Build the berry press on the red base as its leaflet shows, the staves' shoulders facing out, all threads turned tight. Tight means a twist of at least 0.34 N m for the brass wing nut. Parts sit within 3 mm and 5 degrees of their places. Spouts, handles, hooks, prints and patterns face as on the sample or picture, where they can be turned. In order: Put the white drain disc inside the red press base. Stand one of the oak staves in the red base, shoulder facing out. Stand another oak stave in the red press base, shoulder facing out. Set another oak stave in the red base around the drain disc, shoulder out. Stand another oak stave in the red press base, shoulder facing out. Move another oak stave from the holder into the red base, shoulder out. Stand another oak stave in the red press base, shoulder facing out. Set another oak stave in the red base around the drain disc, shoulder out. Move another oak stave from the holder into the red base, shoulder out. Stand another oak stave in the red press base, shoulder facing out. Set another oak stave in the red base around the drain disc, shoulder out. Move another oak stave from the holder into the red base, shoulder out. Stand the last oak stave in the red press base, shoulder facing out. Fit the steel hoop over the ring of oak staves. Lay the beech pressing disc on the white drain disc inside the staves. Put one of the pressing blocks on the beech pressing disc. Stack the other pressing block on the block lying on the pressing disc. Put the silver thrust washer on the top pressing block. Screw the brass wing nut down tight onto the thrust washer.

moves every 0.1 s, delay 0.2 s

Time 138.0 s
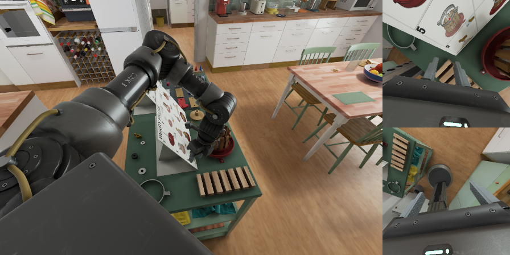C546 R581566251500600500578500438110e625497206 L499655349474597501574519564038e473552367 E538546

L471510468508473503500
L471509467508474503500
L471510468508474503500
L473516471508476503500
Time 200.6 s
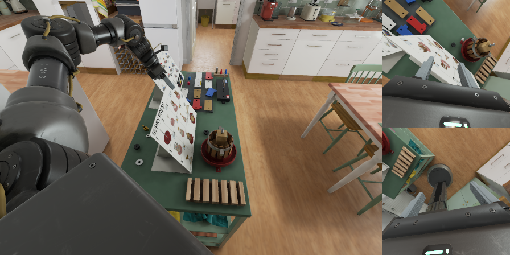C546 R581565251500600500578500438110e625498206 L470610426552585507539484410059e411541362 E538546

L454497522497484506500
L455505510497480508500
L464516490497480508500
L475523473498481507500e444518479
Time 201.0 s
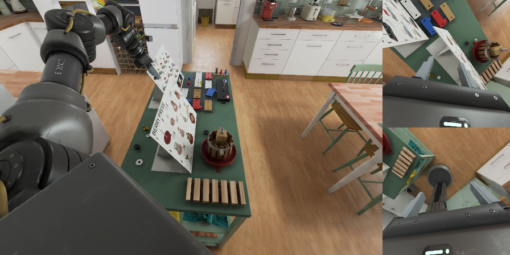C546 R581565251500600500578500438110e625498206 L453606438545589511553483417059e420539365 E538546

L485525463500482506500
L491526458500482505500
L497529455500482504500
L499530454501482504500
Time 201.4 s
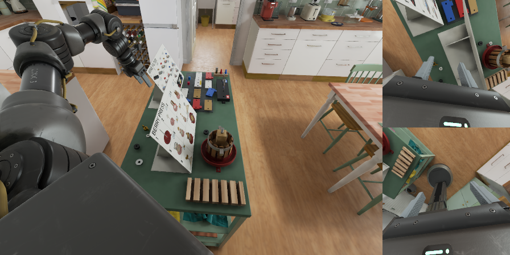C546 R581565251500600500578500438110e625498206 L439615430529593520579488439059e401545357 E538546

L499531453501483503500
L497531452501483503500
L495530453501483503500
L496530454502483502500
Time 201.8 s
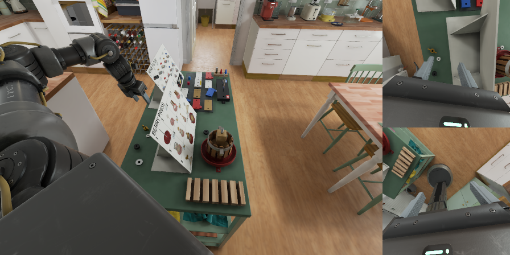C546 R581565251500600500578500438110e625498206 L437628410517594528592494462059e385553346 E538546

L497530454502483502500
L497530454503483502500
L496530454504482502500
L496530454504482501500
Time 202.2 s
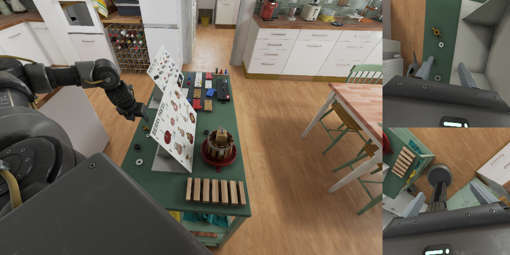C546 R581565251500600500578500438110e625498207 L436641391506594534599499487059e380557342 E538546

L496530454504483501500
L495530455505483501500
L496532460505484501500
L497534468505487500500e539526525
